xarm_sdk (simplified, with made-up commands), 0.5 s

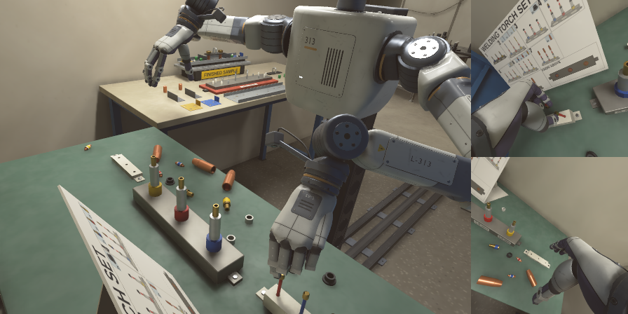R 430 -260 262, 0 0 -100, 100 0 0, 96, tips 15 -12 123, 21 106 124, 4 106 125, -13 107 122, -28 104 102. L 555 279 106, 0 0 -100, -96 -26 0, 10, tips 15 -29 125, 15 -64 126, 6 -44 75, -10 -40 66, -21 -39 60. Base. Camera 879 488 502, -60 -64 -48, -75 66 7
right.set_servo_cartesian([430.1, -260.2, 262.0, -180.0, 0.0, 90.1])
right.set_gripper_position(850)
right.move_thumb(15.0, -12.1, 123.0)
right.move_index(21.1, 105.7, 124.2)
right.move_middle(4.0, 106.4, 125.3)
right.move_ring(-12.5, 106.8, 121.6)
right.move_little(-28.2, 104.4, 102.2)
left.set_servo_cartesian([555.4, 279.0, 106.0, -179.9, -0.1, -74.7])
left.set_gripper_position(88)
left.move_thumb(15.5, -29.1, 124.8)
left.move_index(15.1, -64.3, 125.6)
left.move_middle(6.3, -43.8, 74.6)
left.move_ring(-10.1, -40.4, 65.7)
left.move_little(-21.0, -39.4, 59.8)
base.move(0.0, 0.0, 0.0)

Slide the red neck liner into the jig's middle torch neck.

right.move_thumb(14.9, -12.0, 123.1)
right.move_index(21.1, 105.6, 124.3)
right.move_middle(3.9, 106.3, 125.3)
right.move_ring(-12.6, 106.7, 121.6)
right.move_little(-28.2, 104.3, 102.2)
left.set_servo_cartesian([553.0, 280.0, 86.2, -180.1, 0.3, -75.2])
left.set_gripper_position(90)
left.move_thumb(15.3, -29.2, 124.8)
left.move_index(15.3, -64.1, 124.8)
left.move_middle(5.5, -43.7, 74.2)
left.move_ring(-10.2, -40.5, 66.1)
left.move_little(-21.5, -39.4, 60.0)
base.move(-0.1, 0.0, 0.0)
